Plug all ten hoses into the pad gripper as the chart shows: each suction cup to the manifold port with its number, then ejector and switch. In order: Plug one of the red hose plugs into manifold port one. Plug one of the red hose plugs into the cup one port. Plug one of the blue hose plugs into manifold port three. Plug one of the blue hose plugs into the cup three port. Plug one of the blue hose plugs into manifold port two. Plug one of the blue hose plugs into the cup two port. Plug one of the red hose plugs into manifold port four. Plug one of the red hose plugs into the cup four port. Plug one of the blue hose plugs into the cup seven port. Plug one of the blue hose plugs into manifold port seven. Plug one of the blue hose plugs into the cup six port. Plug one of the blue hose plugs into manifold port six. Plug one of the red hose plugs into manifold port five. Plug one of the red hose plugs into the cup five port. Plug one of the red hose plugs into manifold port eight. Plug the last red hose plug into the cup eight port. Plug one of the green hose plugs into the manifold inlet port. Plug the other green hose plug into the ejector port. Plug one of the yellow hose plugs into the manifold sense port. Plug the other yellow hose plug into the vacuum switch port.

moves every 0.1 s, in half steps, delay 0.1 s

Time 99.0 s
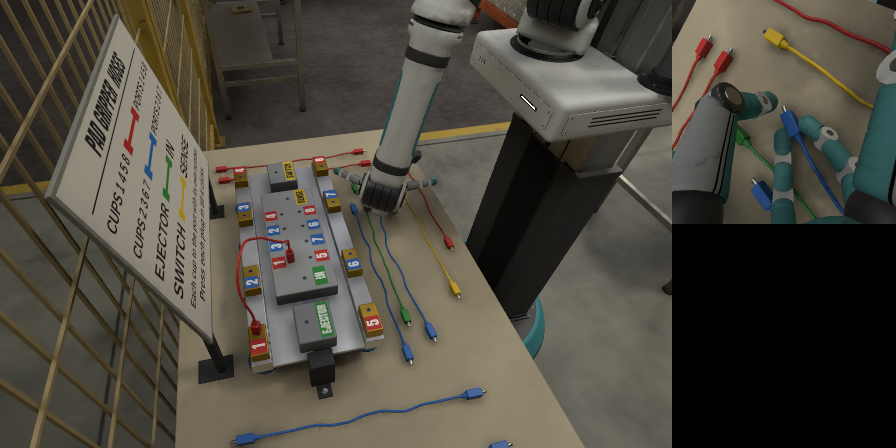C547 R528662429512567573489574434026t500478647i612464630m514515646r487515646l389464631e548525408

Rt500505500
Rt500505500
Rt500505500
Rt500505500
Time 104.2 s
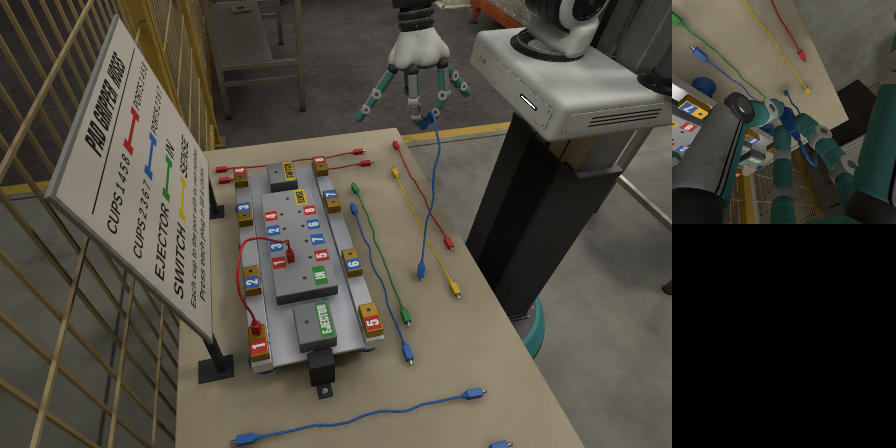C547 R540603418518593468525464410016t500486647i612464630m511512647r489512648l389464630e600474458

R503464487467490494500r526496487
R489478476473492496500m473496487r527496487
R475494461480494496500
R457514445487496497500m472496487r527496487
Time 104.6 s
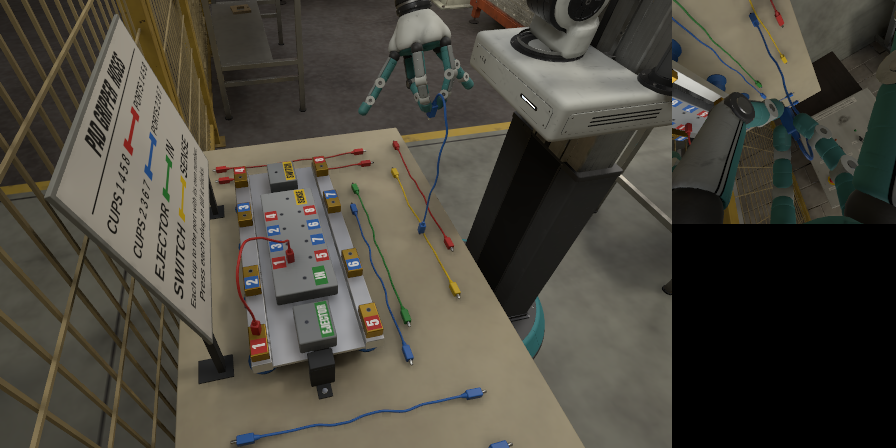C547 R541595414524583449529444422015t500486647i612464630m512512647r489512647l389464630e599474459

R441528436493498499500r528496486
R429536435m471496486
R424538441r529496486
R419538447m470496486
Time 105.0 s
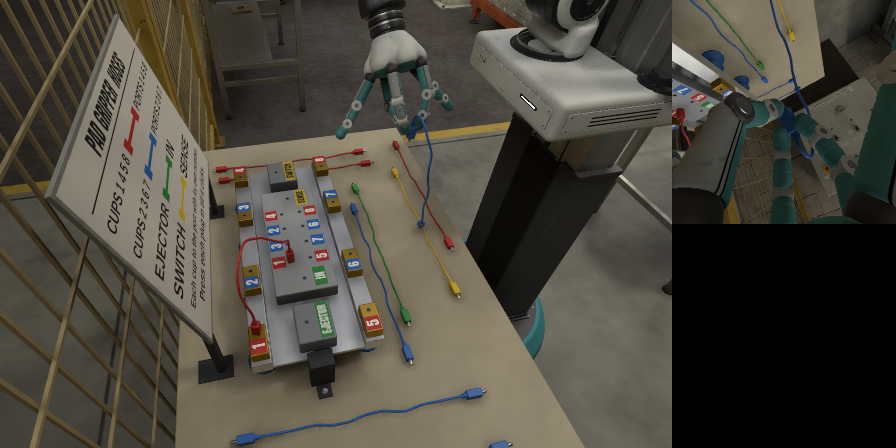C547 R529600401526579445530439427015t500486647i612464630m511512647r489512647l389464630e582478454

R415540452r529496485
R416544455m470496485r530496485
R417546456m469495485
R419548457r530495484
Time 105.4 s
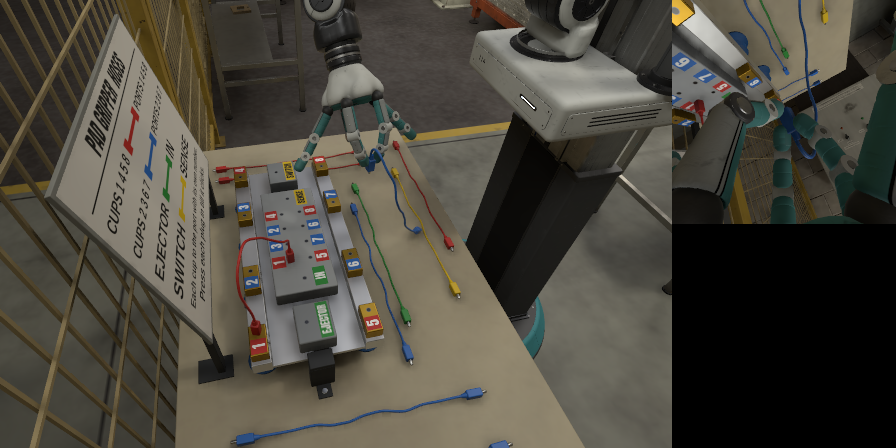C547 R511609390526579445530439427015t500486647i612464630m511512647r489512647l389464630e563487447

R418550459m468495484r531495484
R418550462
R417548466
R421546474m467495483r532495483
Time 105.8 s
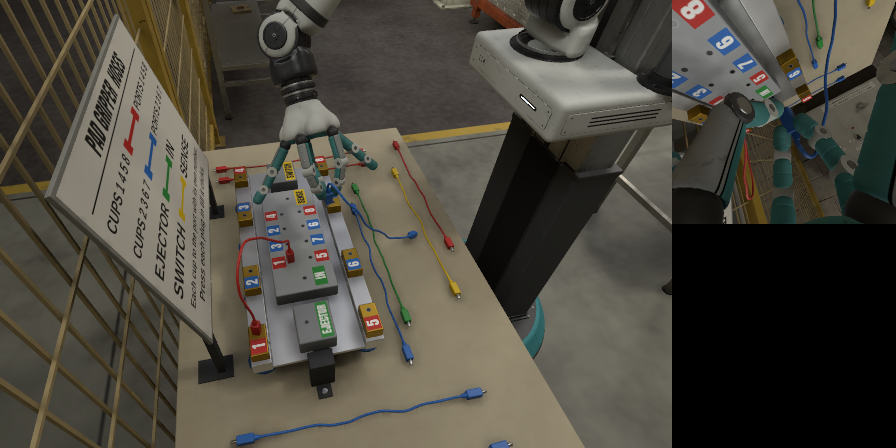C547 R493620381526579445530439427015t500486647i612464630m511512647r489512647l389464630e547501440

R430546482
R448544491499502502500r533495483
R470540496m466495482r533495482
R487530500
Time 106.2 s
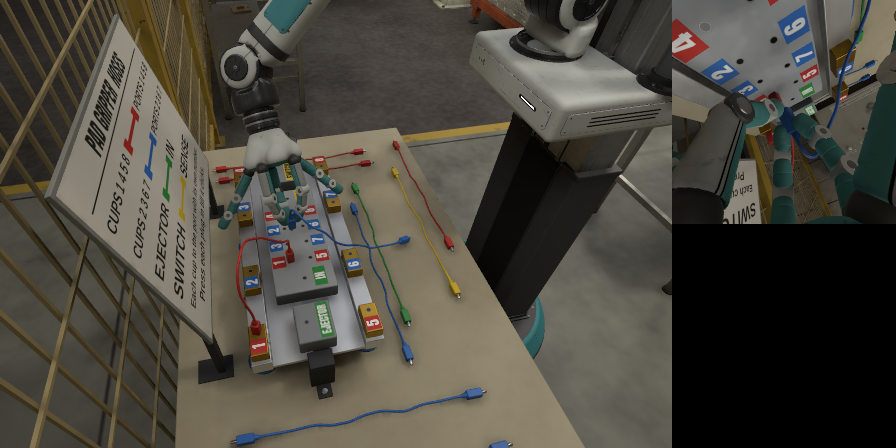C547 R478630376526579445530439427015t500486647i612464630m511512647r489512647l389464630e536516437

R496518502r534495482
R500506503m465495481r534495481
hold
Rm464495481r535495481
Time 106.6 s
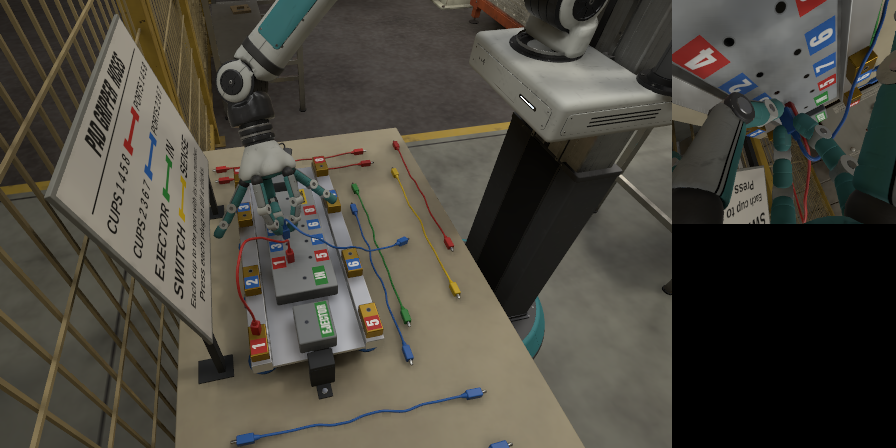C547 R476635376526579444530439427015t500486647i612464630m511512647r489512647l389464630e534520436

hold
R503500503m464495480r535495480
R503508503498500499500m463495480r536495480
R502512501496500499500
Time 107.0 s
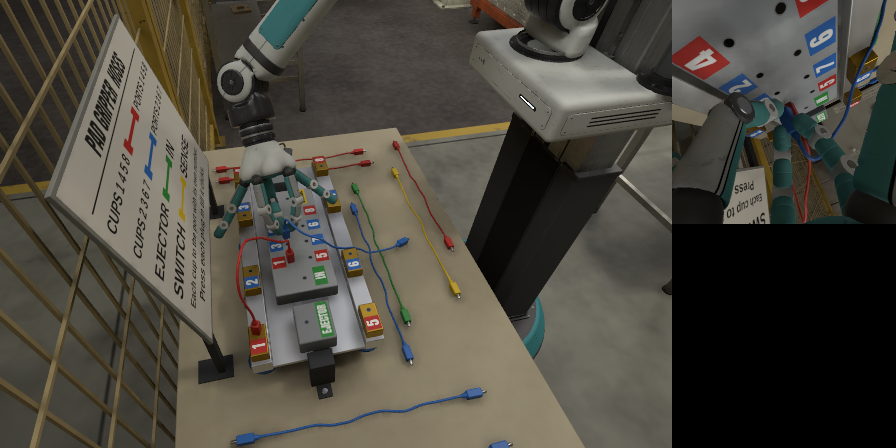C547 R476635376525579444530439427015t500486647i612464630m511511647r489512647l389464630e534520436

R502512501
R500508503
R502508504m463495479r537495479
R502508504
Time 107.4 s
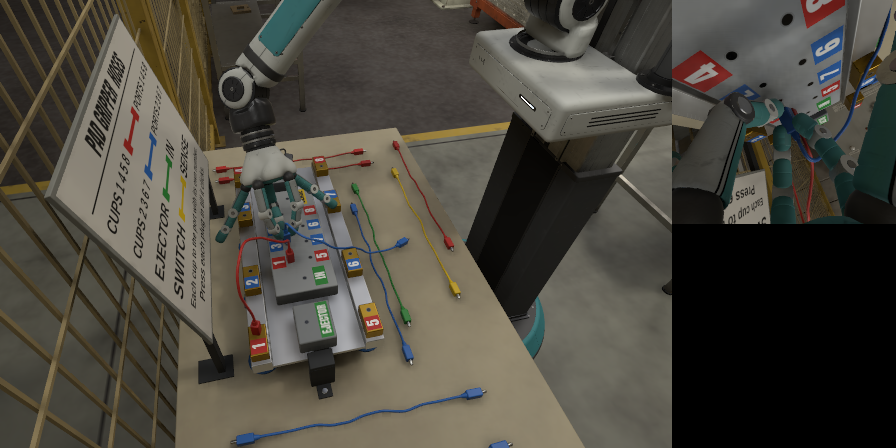C547 R476638376526578443530437428015t500486647i612464630m511511647r489512647l389464630e533522436

R502510504m463494479
R502512504r537494479
hold
hold
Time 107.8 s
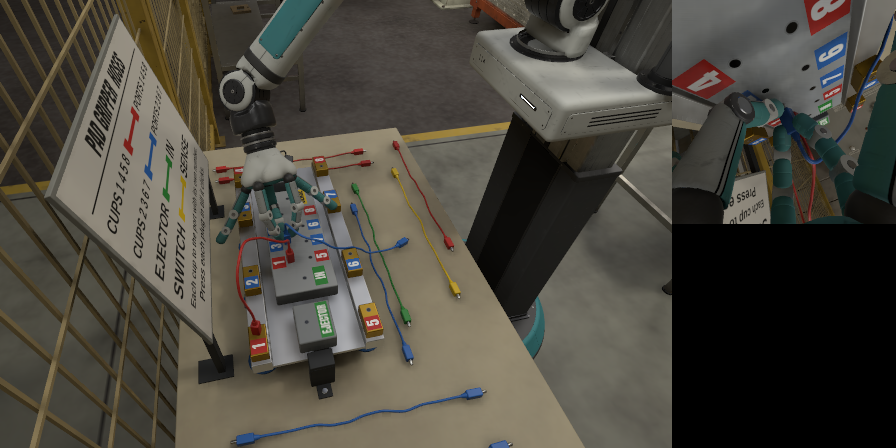C547 R476639376526578443530437428015t500486647i612464630m511512647r489512647l389464630e532523436

hold
R503510503m462493478r537493478
R505514504
R505518504
R506522502
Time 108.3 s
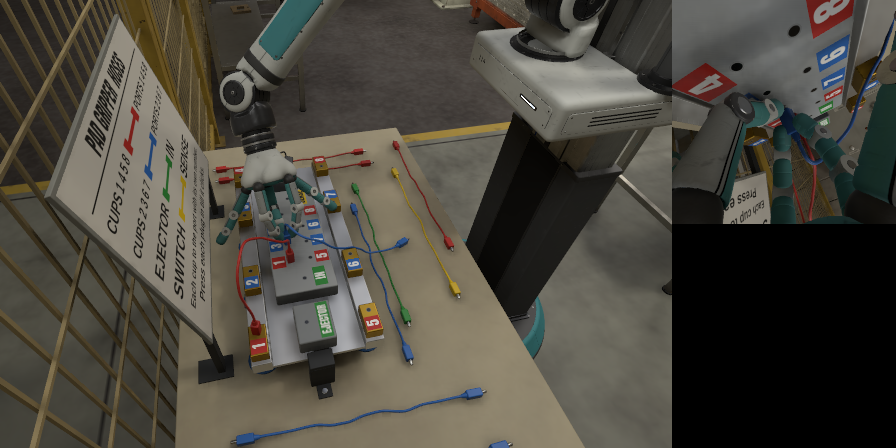C547 R476640376526577442530437428015t500486647i612464630m511512647r489512647l389464630e532523436

R506524502
R506520502
Rt500495502i501499499m462492477r538492477
R505518504t500494503
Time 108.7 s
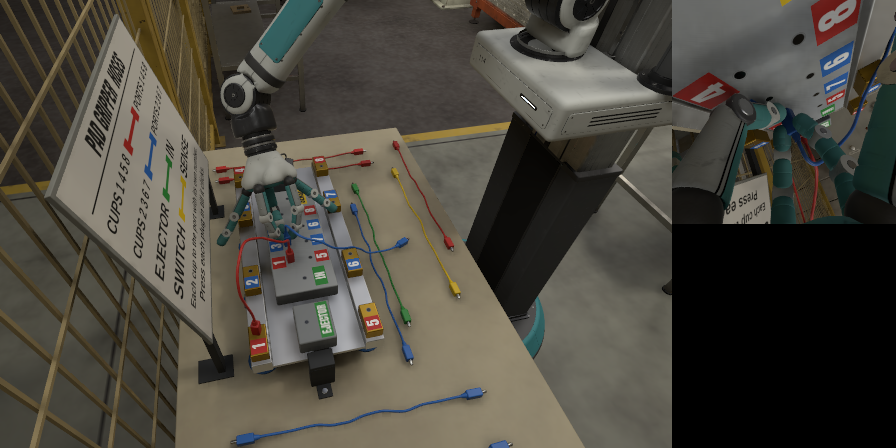C547 R476641377526577442530437429012t500489645i612464630m511512647r489512647l389464630e532524436

R505510504
R503502503t500493504i502498498
R503500503t500492504
Rt500492504m462492477r538492477
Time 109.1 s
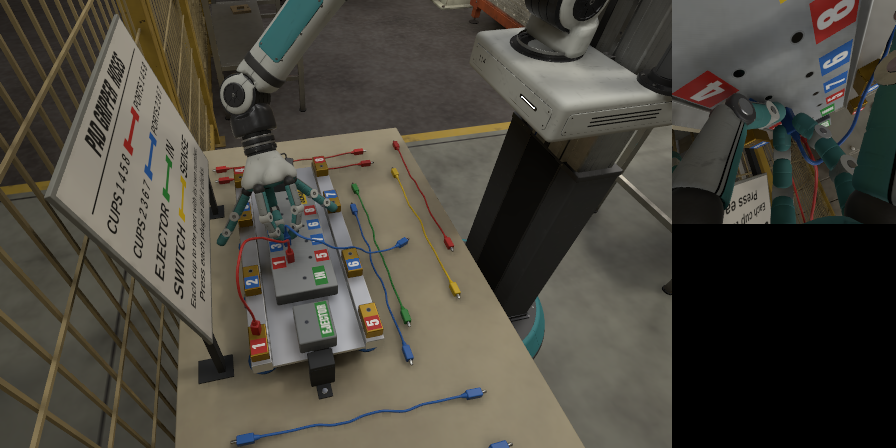C547 R476641376526578442529437428013t500488645i613463629m511511647r489511647l389464630e532524436

Rt500492504i502499498
Rt500491504
Rt500496503i500500499m476496490r523496490
Rt500498501i499500501m491499497r509499497l499500499
R502502504t500499501i498501502m495499499r505499499l500500499
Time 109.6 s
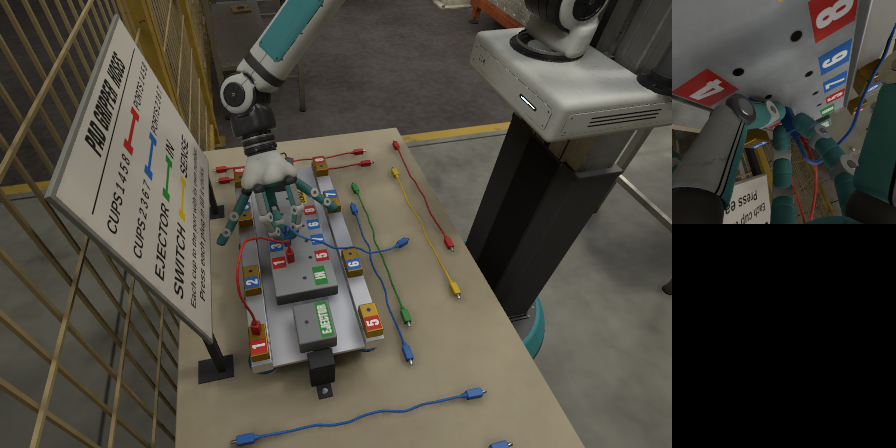C547 R476641377526578443530437428013t500488646i613463629m511511647r489511647l389464630e532523436

Ri497501502m496499499r504499499l501500500
Ri498500502l498499498
Rt500496501m497501499r503501499
R502500501t500491501i502499499m499504499r501504499l496499496
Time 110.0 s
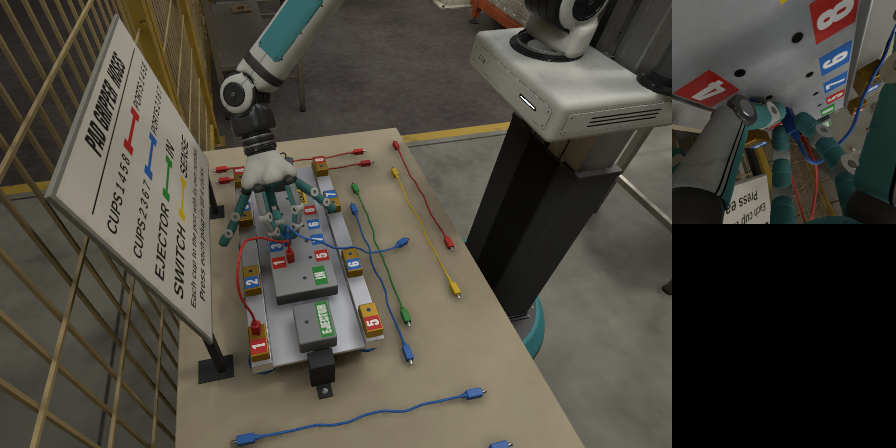C547 R476641377526578443530437428014t500489646i611464631m513512648r488512648l391465633e532523436

Rt500489501i501500499m501507499r499506499l496499496
Rt500488502r499507499
Rt500488503i502499498m500506499r499506499
Rt500487504i503499497m499505499r500505499
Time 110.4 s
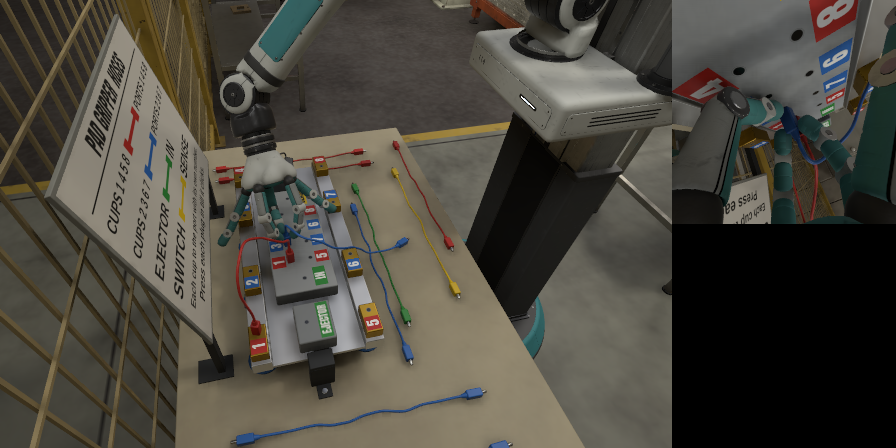C547 R476640376526578443530437428024t500485643i610464632m514517647r487517647l390464632e532523436

Rt500487505r500501500
Rt500486505
Rt500485506
Rt500481506m501503501r498501501
R502502504t500480506m502501500r498502500
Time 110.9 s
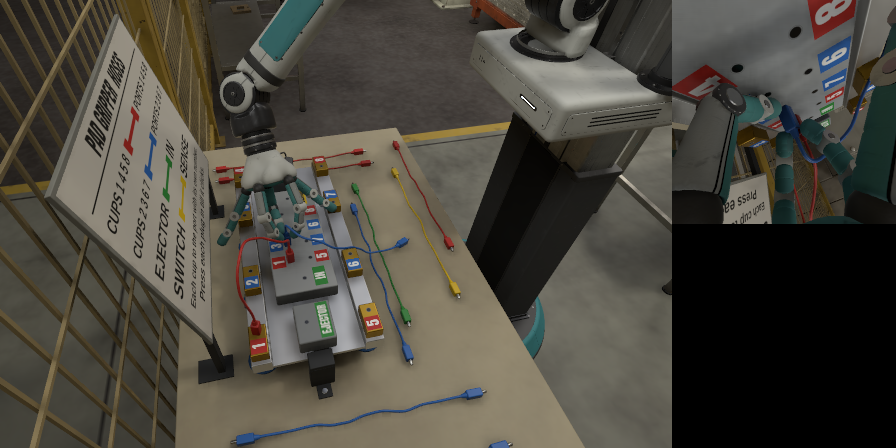C547 R476640376526578443530437428028t500482643i611464631m514521646r486519646l390464632e532523436

R501498506t500478506
R502492507t500479506m501499500l496499496
R502482507t500480506
R501464508
